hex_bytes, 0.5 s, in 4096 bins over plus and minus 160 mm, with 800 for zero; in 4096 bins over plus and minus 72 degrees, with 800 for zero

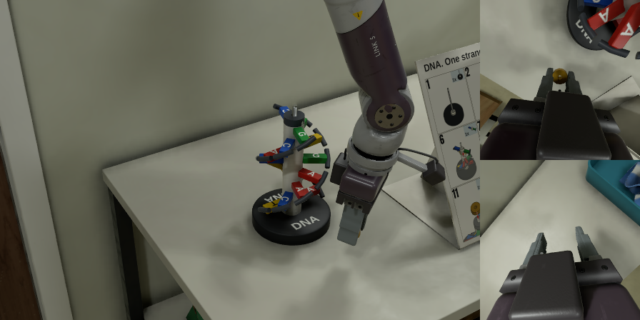R 912 517 1390, 8 80 59, 99 0 -14, 60. L 158 654 807, -11 99 7, 43 -1 90, 28. Base. Camera 1522, -1 55 84, 100 1 0

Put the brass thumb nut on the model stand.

8008008008008008005D77CB81B45F846724425FFD800800800
